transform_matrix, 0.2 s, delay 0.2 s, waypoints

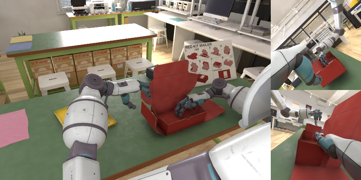R 627 -171 -1, -14 53 -84, 39 81 44, 0, tips 71 128 91, 30 112 155, 6 123 157. L 669 122 182, 8 -54 -84, 14 84 -52, 61, tips 22 -17 153, 30 -98 154, 6 -99 154. Base. Camera 54 486 685, 75 -41 -53, -48 -88 -1
right matrix: -0.910 0.393 -0.135 0.627 0.270 0.806 0.526 -0.171 0.316 0.442 -0.839 -0.001; gripper: 0.000; thumb: 0.071 0.128 0.091; index: 0.030 0.112 0.155; middle: 0.006 0.123 0.157
left matrix: -0.988 0.136 0.075 0.669 0.075 0.841 -0.536 0.122 -0.136 -0.523 -0.841 0.182; gripper: 0.061; thumb: 0.022 -0.017 0.153; index: 0.030 -0.098 0.154; middle: 0.006 -0.099 0.154
base: 0.000 0.000 0.000

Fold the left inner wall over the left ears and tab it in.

right matrix: -0.908 0.399 -0.128 0.625 0.275 0.798 0.537 -0.169 0.317 0.452 -0.834 -0.005; thumb: 0.072 0.128 0.092; middle: 0.005 0.121 0.158
left matrix: -0.989 0.128 0.074 0.670 0.070 0.845 -0.529 0.112 -0.130 -0.519 -0.845 0.173; gripper: 0.069; thumb: 0.022 -0.012 0.153; index: 0.030 -0.104 0.154; middle: 0.006 -0.104 0.154
